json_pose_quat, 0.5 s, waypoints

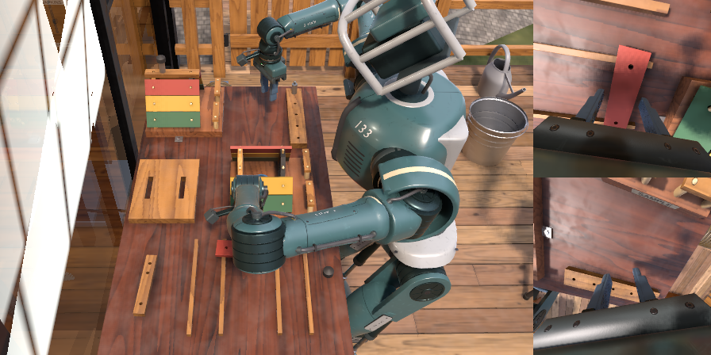R 301 -429 106, 0 0 -100, 52 -86 0, 38. L 356 89 31, 0 0 -100, -6 -100 0, 62. Base. Camera 337 874 1098, -2 -69 -72, -100 1 2
{"right": {"position": [0.301, -0.429, 0.106], "rotation": [0.002, 0.963, 0.268, 0.002], "gripper": 0.038}, "left": {"position": [0.356, 0.089, 0.031], "rotation": [0.000, -1.000, 0.030, 0.000], "gripper": 0.062}, "base": [0.000, 0.000, 0.000]}

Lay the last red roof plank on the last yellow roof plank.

{"left": {"position": [0.356, 0.089, 0.027], "gripper": 0.038}}
